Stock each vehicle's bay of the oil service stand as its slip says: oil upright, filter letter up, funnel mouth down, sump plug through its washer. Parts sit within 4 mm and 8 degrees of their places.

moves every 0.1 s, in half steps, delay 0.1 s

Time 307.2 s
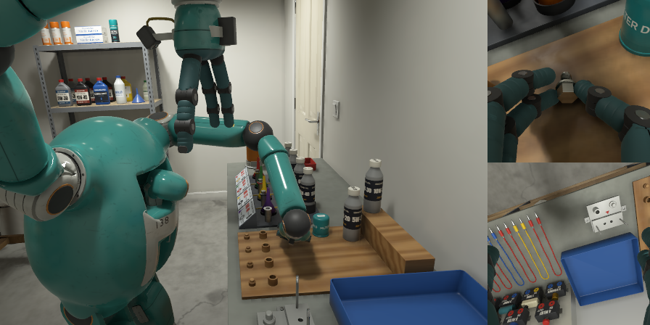C517 R487521356499600501521499598126t500425646i512574647m488574647e419491352 L535635484507561579594522474014t500513646i512480647m488484648e509554492

Lt500494499
Lt500493499
Lt500493498
Lt500491496
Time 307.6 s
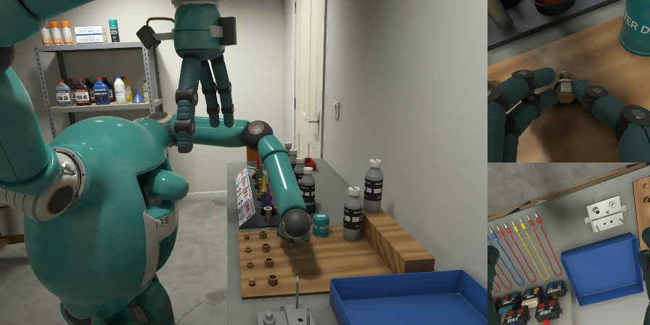C517 R487521356499600501521499598126t500425646i512574647m488574647e419491352 L535635484507561579594522474012t500511647i512480647m488483649e509554492

hold
L500498500
L500494500
L500490500
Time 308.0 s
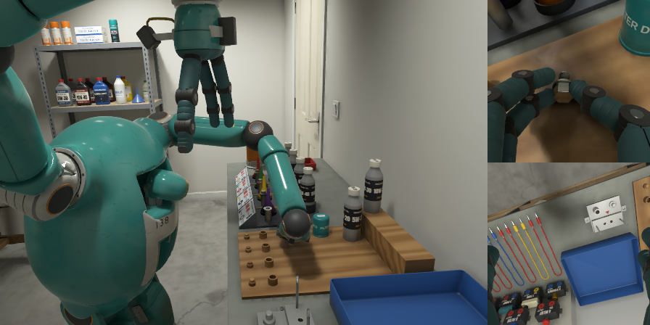C517 R487521356499600501521499598126t500425646i512574647m488574647e419491352 L535635484507561579594522474011t500509646i512480647m488481649e509554492

L500488500
L500486500
L500486500
L500486500
